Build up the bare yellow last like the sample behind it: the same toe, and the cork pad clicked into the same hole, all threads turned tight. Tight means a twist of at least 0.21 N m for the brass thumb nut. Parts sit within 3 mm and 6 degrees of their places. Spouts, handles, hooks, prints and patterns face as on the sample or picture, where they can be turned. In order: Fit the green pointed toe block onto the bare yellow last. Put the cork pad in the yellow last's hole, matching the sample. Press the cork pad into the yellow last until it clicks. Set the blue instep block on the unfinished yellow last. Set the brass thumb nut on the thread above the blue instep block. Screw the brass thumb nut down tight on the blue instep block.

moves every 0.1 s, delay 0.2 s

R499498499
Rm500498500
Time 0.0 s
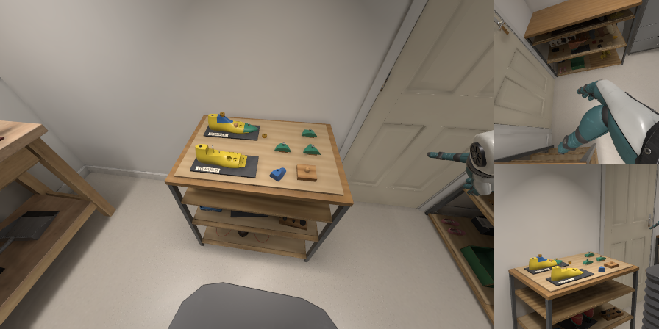C546 R635588331512567573585531458096t515488623i521606624m504606625r487607622l472604602e618583237 E510543

Ri498500500m500481499r500489501l500498501
R498498500i496500500m500456485r500458494l502476507
Ri495500500m502445462r502437467l506446496
Rm502459456r503450448l507439468
Ri498500500m502483469l505462455
Rl501489465
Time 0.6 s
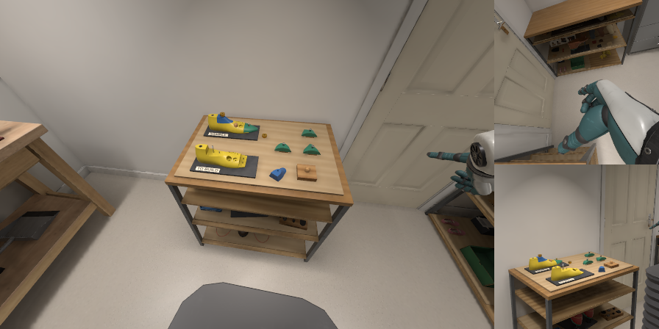C546 R635588331512567573585531458076t515488623i517605624m505552599r488550602l476562605e618583237 E510543

Rm500499494l500500486
Rm500500496r500501495l501500495
Rl501501497 B500499503
Rl500501497 B500497512
Rr500500499l500501499 B500494525
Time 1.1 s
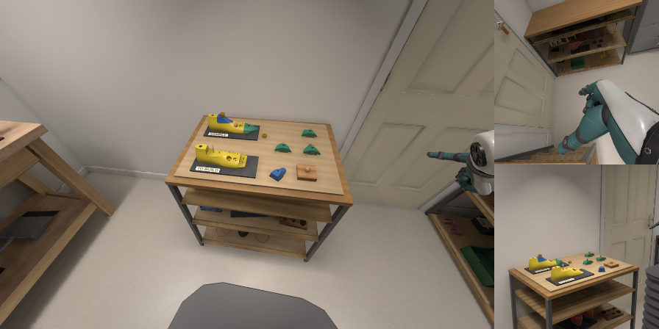C546 R635588331512567573585531458072t515488623i515605624m506543575r490540568l479538562e618583237 E510543

B500491537
B501487549
B501485558
B501483567
B501482573
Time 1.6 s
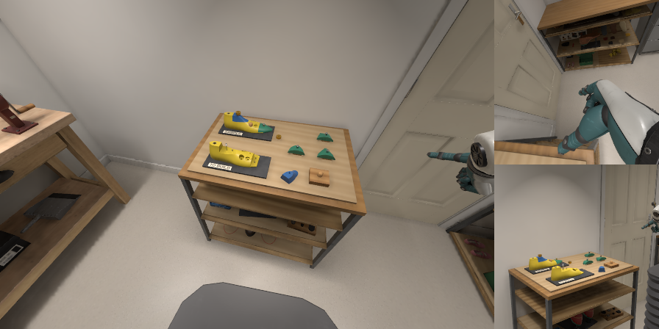C546 R635588331512567573585531458072t515488623i515606624m506544575r490540566l479539560e618583237 E510543

B502480578
B502480581
B502480582
B501480579
B501481574
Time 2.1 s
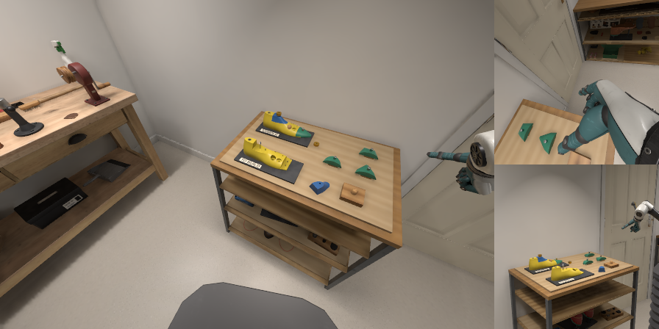C546 R635588331512567573585531458072t515488623i515606624m506544575r490540566l479539560e618583237 E510543

B501483568
B501485561
B501487551
B501490540
B501493528
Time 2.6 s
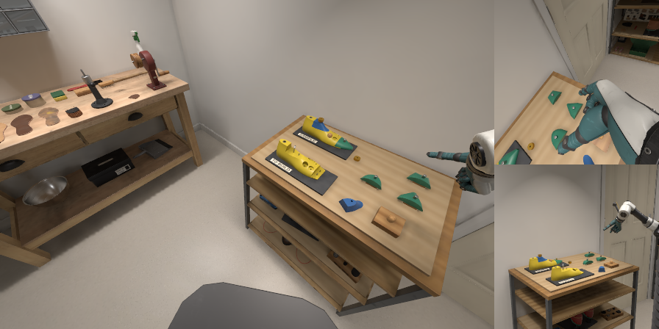C546 R635588331512567573585531458072t515488623i515606624m506544575r490540566l479539560e618583237 E510543

B500497515
hold
hold
hold
hold
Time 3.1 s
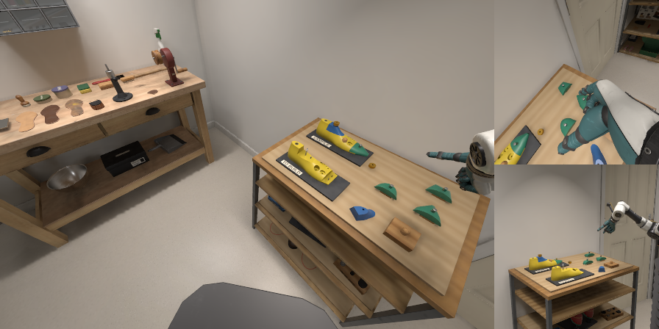C546 R635588331512567573585531458072t515488623i515606624m506544575r490540566l479539560e618583237 E510543

hold
hold
hold
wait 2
R498498500
R497499501501499501500
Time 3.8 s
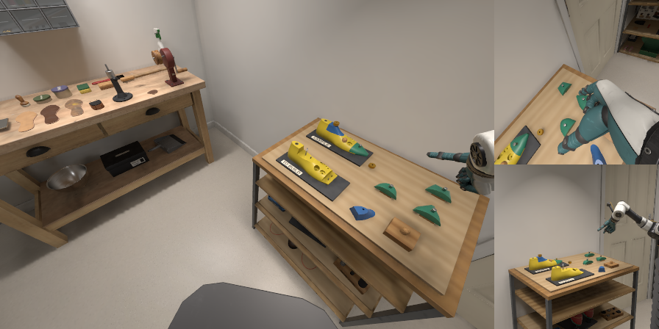C546 R635588331512567573585531458072t515488623i515606624m506544575r490540566l479539560e618583237 E510543

R496500502501499502500
R496501502501498503500
R494501503501498504500
R493501504502497505500
R491501505503497506500
R490501506503497507500
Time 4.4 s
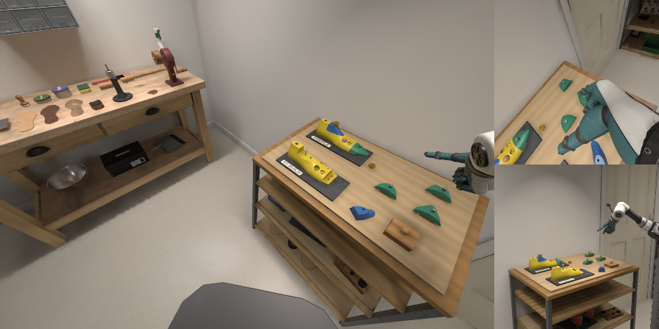C546 R633589332507567574585536460072t515488623i515606624m506544575r490540566l479539560e618583237 E510543

R489502506504496508500
R487501507504496509500
R487501507505496510500
R485500508505496512500
R485500508506496513500
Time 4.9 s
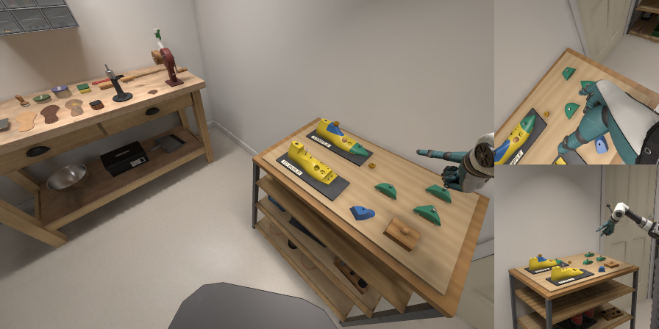C546 R628590336494562578581549468072t515488623i515606624m506544575r490540566l479539560e618583236 E510543

R484498509506496514500
R484496509507496515500
R483494509508497517500
R484492508509498518500
R485489509509498519500
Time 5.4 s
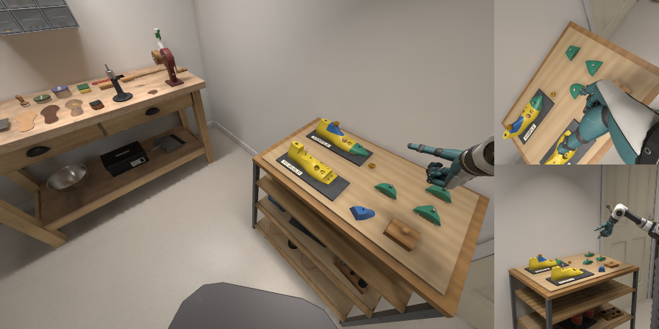C546 R621590340477551583570567478072t515488623i515606624m506544575r490540566l479539560e618583236 E510543

R486486509510498520500
R487484509510499522500
R490481509510501523500
R493478509511502524500
R496475508512503525500
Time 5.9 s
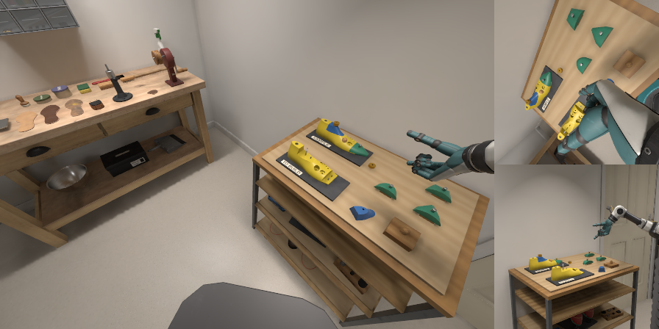C546 R614584345462527588545589492072t515488623i515606624m506544575r490540566l479539560e619583234 E510543

R501472507512504527500
R505470506511505528500
R508469505511506528500
R511470503511506528500
R513471501510505528500
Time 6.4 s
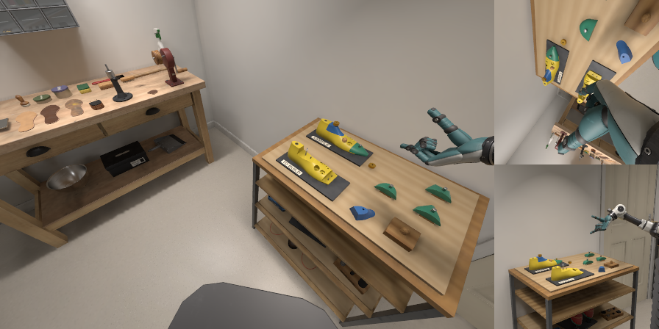C546 R614569350464489593497599511072t515488623i515606624m506544575r490540566l479539560e619582233 E510543

R512472499510504528500
R510474497509503526500
R508477495508501525500
R507479494507500525500
R507481493506499525500
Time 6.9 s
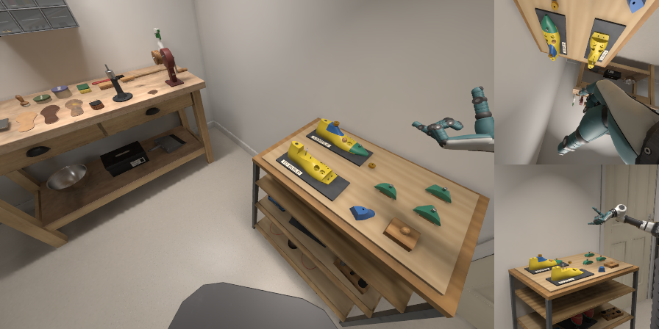C546 R620557350482463591458587527072t515488623i515606624m506544575r490540566l479539560e619582230 E510543

R509483493505499525500
R512485493505500525500
R516488493504501525500
R519491494504502526500
R522494495503502527500
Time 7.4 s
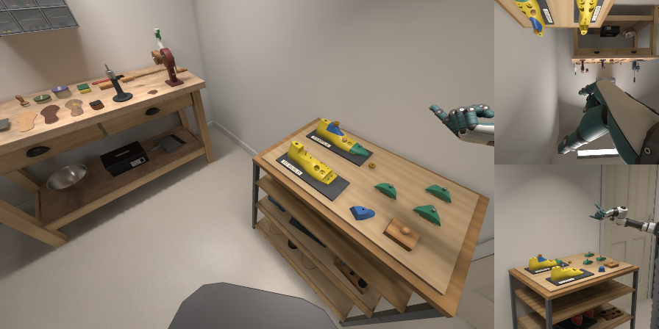C546 R626548347500450587426559534072t515488623i515606624m506544575r490540566l479539560e619582226 E510543

R525496495502502528500
R527496496500503529500
R528495496499503531500
R526494497499502533500
R526492498499500535500
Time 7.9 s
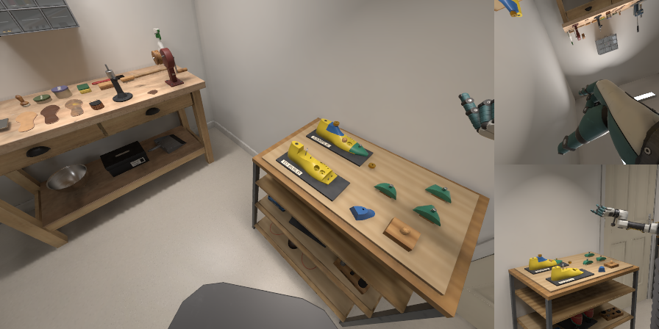C546 R641546344529455585409514538072t515488623i515606624m506544575r490540566l479539560e620580222 E510543

R524491499499499537500
R522491500498498538500
R518493500497497539500e505488497
R515495501497496540500e505485497
R512497501497495540500e505487497
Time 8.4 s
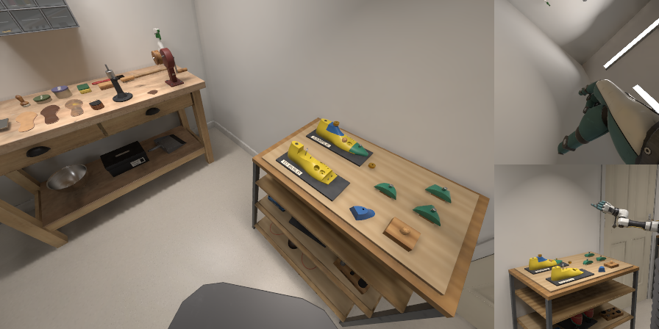C546 R654544343547482586417460538072t515488623i515606624m506544575r490540566l479539560e621577221 E510543

R509500502497494539500e503490499
R506502503497494539500e504490499
R501505504496493538500e503489498
R498506504495493537500e503489498
R498510503493494535500e503490498
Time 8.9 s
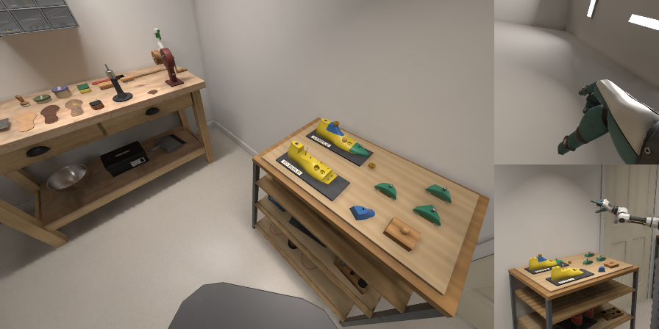C546 R659546345538517591457417534072t515488623i515606624m506544575r490540566l479539560e623571220 E510543

R499513503491495531500e501487498
R500520502487497526500e502488498
R502528500482499518500e502490498
R503530497480499510500
R502531494479498503500
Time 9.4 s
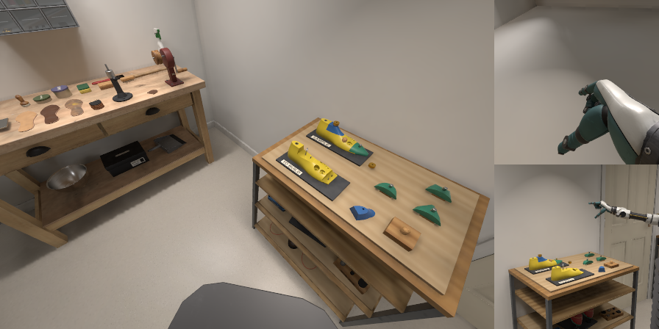C546 R659553347515542589498410543072t515488623i515606624m506544575r490540566l479539560e624567220 E510543

R499529491480495499500
R497526489481493496500
R495523488483491494500
R494520488485490491500
R494517487487488488500
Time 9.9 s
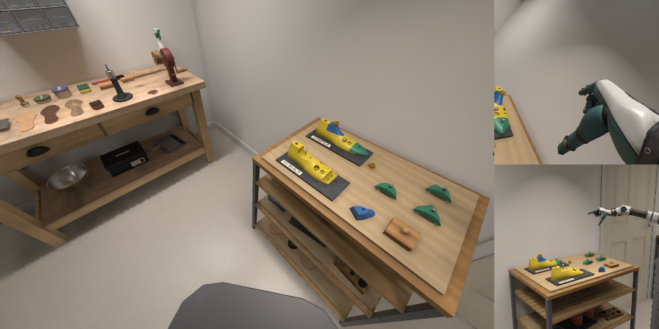C546 R660572343507572569499431573072t515488623i515606624m506544575r490540566l479539560e624564220 E510543

R495515487488487486500
R497513487489486485500
R498511488491486484500
R499510489492486483500
R499509490493487484500
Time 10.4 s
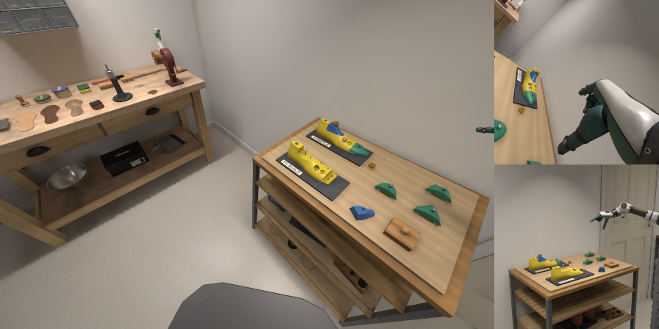C546 R659581336511584554469451582072t515488623i515606624m506544575r490540566l479539560e624567223 E510543

R500508490494487484500
R500506491495487486500
R499506492495487487500
R499505492495487488500
R499504492496488489500
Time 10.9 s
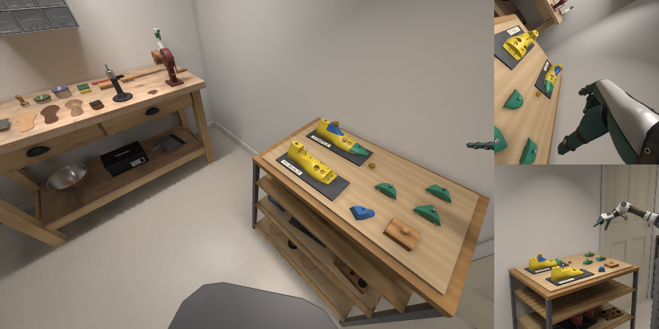C546 R660585332521585549443470577072t515488623i515606624m506544575r490540566l479539560e623569226 E510543

R499503493497489490500
R498503493497490491500
R498502494497490492500
R498502494497491493500
R498501495498492494500
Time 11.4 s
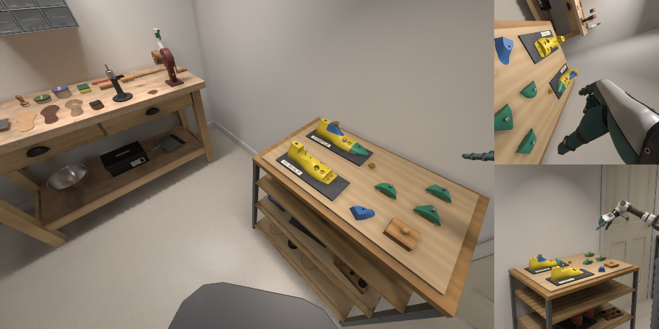C546 R660588329527583548425487565072t515488623i515606624m506544575r490540566l479539560e623571230 E510543

R498501496498493495500
R498500496499494495500
R498500497499495496500
R498499497499496497500
R498499498499497498500
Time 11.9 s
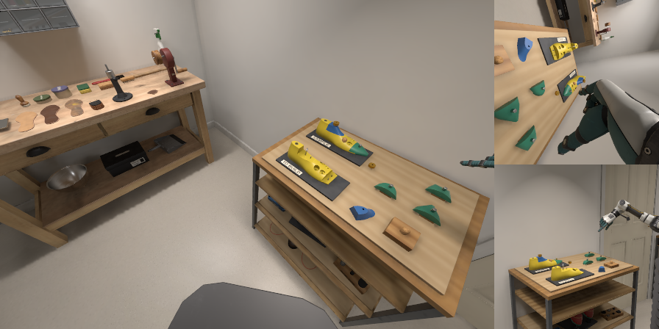C546 R660590327529582549416498554072t515488623i515606624m506544575r490540566l479539560e622572232 E510543

hold
hold
hold
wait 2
R497497498
R496496498
